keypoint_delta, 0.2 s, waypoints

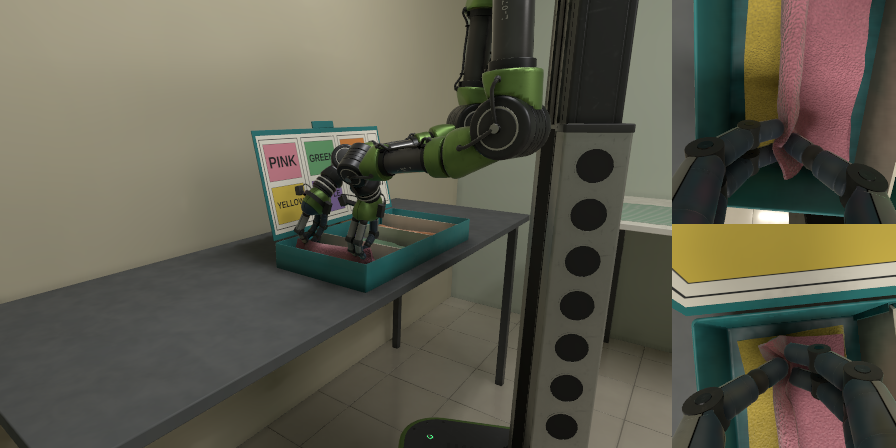R -80 327 1188, -26 94 24, 63 -2 77, 0, tips 0 -5 141, 12 9 145, -12 10 144. L 62 328 1072, -13 99 9, 62 2 78, 0, tips 0 8 142, 12 -9 144, -12 -8 144. Base. Camera 399, 0 23 97, 100 0 0

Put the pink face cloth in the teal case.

R490514487499499500499500500t500519488i500482491m500483492 L490513488500501499500500499t500477487i500518490m500519491 B500500500
